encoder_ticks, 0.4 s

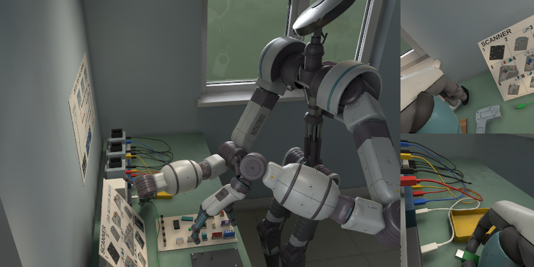R joints 33 -3 -1 66 -39 -115 148, 648 -310 757, 20 -30 -93, -85 -53 0, 3, tips 24 41 132, 27 73 135, 9 56 78. L joints 42 57 -38 123 41 -81 48, 604 273 1052, 0 0 -100, -100 0 0, 119, tips 21 13 152, 30 -130 154, 6 -130 154. Torso joints 569. Base. Camera 1069 1059 1911, -40 -78 -49, -89 46 1
2427,2014,2031,2803,1604,744,3734,3,24,41,132,27,73,135,9,56,78,2524,2697,1617,3446,2510,1128,2597,119,21,13,152,30,-130,154,6,-130,154,569,0,0,2048

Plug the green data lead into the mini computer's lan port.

2368,2094,1900,2894,1675,831,3572,0,26,57,125,30,57,126,9,56,78,2523,2696,1615,3445,2509,1127,2597,119,21,13,152,30,-130,154,6,-130,154,569,0,0,2048
